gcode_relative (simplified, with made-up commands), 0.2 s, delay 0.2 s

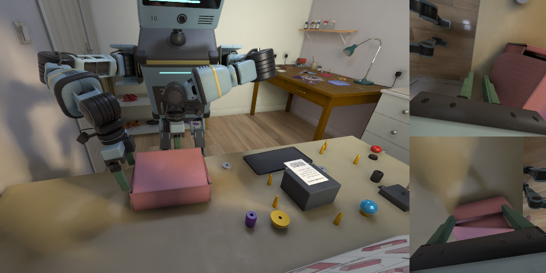R 604 -155 86, -1 15 -99, -100 -8 0, 105. L 456 -13 71, 3 -1 -100, 99 10 3, 21. Base. Camera 1083 19 476, -86 10 -49, 10 99 2

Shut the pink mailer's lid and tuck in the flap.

T1 G91 G1 X0.0 Y0.0 Z0.0 A0.0 B0.0 C0.0 S105.4
T2 G91 G1 X16.7 Y1.7 Z5.3 A0.2 B-2.4 C-0.2 S22.1
